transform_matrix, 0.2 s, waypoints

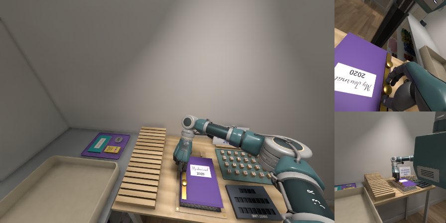R 470 -88 73, 0 0 -100, -92 40 0, 30, tips 15 24 124, 24 69 126, 6 69 125, -10 40 66, -21 39 60. Base. Camera 144 -3 614, 84 0 -55, 0 -100 0
matrix: -0.396 -0.918 0.004 0.470 -0.918 0.396 0.004 -0.088 -0.005 -0.002 -1.000 0.073; gripper: 0.030; thumb: 0.015 0.024 0.124; index: 0.024 0.069 0.126; middle: 0.006 0.069 0.125; ring: -0.010 0.040 0.066; little: -0.021 0.039 0.060
base: 0.000 0.000 0.000

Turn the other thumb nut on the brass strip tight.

matrix: 0.133 -0.991 0.003 0.470 -0.991 -0.133 -0.002 -0.088 0.002 -0.002 -1.000 0.072; gripper: 0.020; thumb: 0.015 0.028 0.124; index: 0.024 0.064 0.126; middle: 0.006 0.065 0.125
